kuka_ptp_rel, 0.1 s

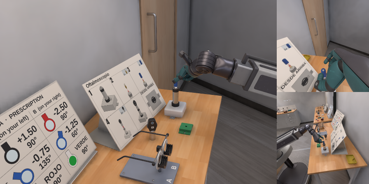R joints -27 107 40 -46 -77 117, 665 159 177, 67 18 -72, 25 -97 -1, 16, tips 17 23 104, 17 72 105, 7 34 82, -8 30 75, -17 30 66. Torso joints 510. Base. Camera 125 1097 646, 57 -70 -44, -79 -61 -5

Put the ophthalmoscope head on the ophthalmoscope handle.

PTP_REL {A1 -0.07, A2 0.71, A3 1.5, A4 0.08, A5 -0.54, A6 -0.48}
GRIP(16.5)
SET_ring({ring_x 0.8, ring_y 0.5, ring_z 1.7})
SET_little({little_x -0.2, little_y 0.9, little_z 1.2})
